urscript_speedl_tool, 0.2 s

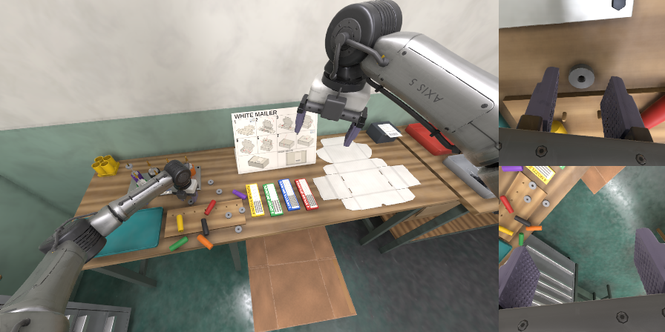R 161 249 313, 0 100 0, 91 0 -42, 94. L -265 699 415, 0 100 0, 100 0 -9, 43. Camera 740, 0 76 65, 100 0 0

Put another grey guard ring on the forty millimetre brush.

speedl(in_tool([0.000, 0.000, 0.000, 0.00, 0.00, 0.00]), a=5) # right
rq_move(0) # right
speedl(in_tool([0.001, 0.000, 0.094, 0.00, 0.00, 0.00]), a=5) # left
rq_move(137) # left
